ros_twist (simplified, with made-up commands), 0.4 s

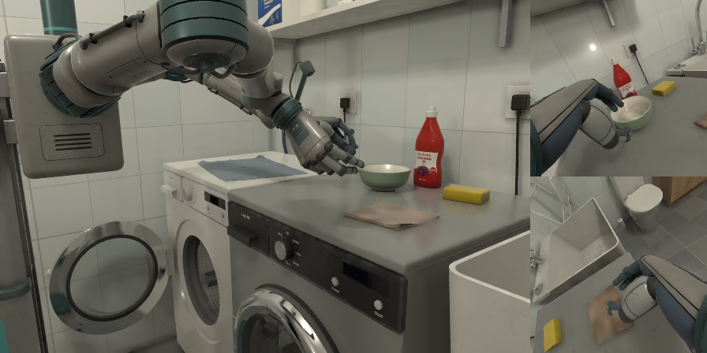R 516 -323 989, 87 -11 -48, -37 -78 -50, 30, tips 15 25 122, 23 70 123, 6 70 123, -9 32 79, -18 32 70. L 691 -85 964, 40 -37 -84, -89 7 -45, 40, tips 15 -20 122, 24 -75 123, 7 -75 122, -9 -32 79, -18 -32 70. Camera 30 -896 1107, 45 87 -20, 89 -46 -2

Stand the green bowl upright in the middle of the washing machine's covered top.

right_twist: {linear: {x: -0.001, y: -0.003, z: 0.000}, angular: {x: 0.00, y: 0.00, z: 0.00}}
right_gripper: {position: 0.030}
right_thumb: {thumb_x: 0.000, thumb_y: 0.000, thumb_z: 0.000}
right_index: {index_x: 0.000, index_y: 0.000, index_z: 0.000}
right_middle: {middle_x: 0.000, middle_y: 0.000, middle_z: 0.000}
right_ring: {ring_x: 0.000, ring_y: 0.000, ring_z: 0.000}
right_little: {little_x: 0.000, little_y: 0.000, little_z: 0.000}
left_twist: {linear: {x: 0.004, y: -0.010, z: -0.002}, angular: {x: -0.01, y: -0.02, z: -0.01}}
left_gripper: {position: 0.040}
left_thumb: {thumb_x: 0.000, thumb_y: 0.000, thumb_z: 0.000}
left_index: {index_x: 0.000, index_y: 0.000, index_z: 0.000}
left_middle: {middle_x: 0.000, middle_y: 0.000, middle_z: 0.000}
left_ring: {ring_x: 0.000, ring_y: 0.000, ring_z: 0.000}
left_little: {little_x: 0.000, little_y: 0.000, little_z: 0.000}
